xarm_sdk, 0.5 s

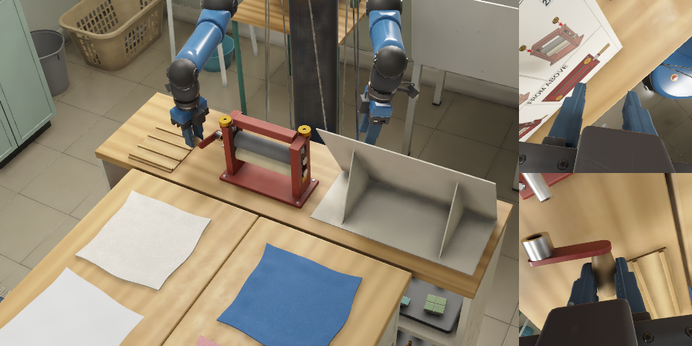R 530 -271 78, -2 0 -100, 82 -57 -1, 23. L 558 198 142, 5 -20 -98, -97 -24 0, 43. Base. Camera 1963 204 1342, -71 -15 -69, -14 99 -7
right.set_servo_cartesian([530.0, -271.2, 78.3, -179.1, 0.8, 55.0])
right.set_gripper_position(207)
left.set_servo_cartesian([557.6, 197.9, 142.3, 179.8, -12.1, -75.9])
left.set_gripper_position(385)
base.move(0.0, 0.0, 0.0)

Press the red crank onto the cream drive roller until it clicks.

right.set_servo_cartesian([578.7, -264.2, 81.5, -180.4, 0.0, 68.3])
right.set_gripper_position(128)
left.set_servo_cartesian([557.6, 198.1, 142.2, 179.8, -12.1, -75.9])
base.move(0.1, -0.1, 0.0)
